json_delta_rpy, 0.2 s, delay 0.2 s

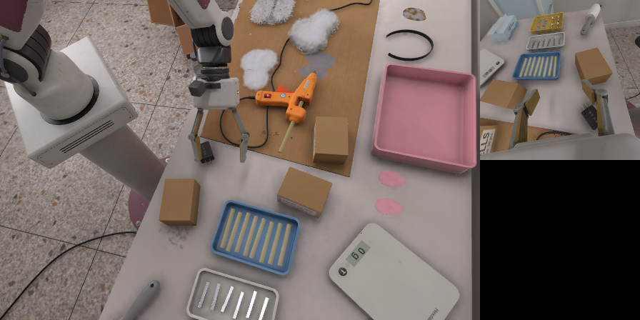R 268 -367 113, -44 -58 -69, -79 61 -1, 99. Camera 213 -686 721, 13 41 -90, 83 -54 -13

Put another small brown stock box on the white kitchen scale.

{"arm": {"position": {"x": -33.0, "y": 8.1, "z": -6.9}, "rotation": {"roll": 0.4, "pitch": -0.4, "yaw": 0.5}}}
